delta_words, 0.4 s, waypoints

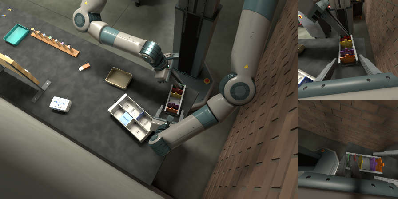R 84 922 461, 49 86 -15, -28 0 -96, 15. L 45 954 333, 22 63 74, 96 0 -29, 90. Camera 1824, -6 92 38, 100 7 0

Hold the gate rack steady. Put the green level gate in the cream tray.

R right 0 tipaway 0 L right 1 up 1 away 2 tipaway 0
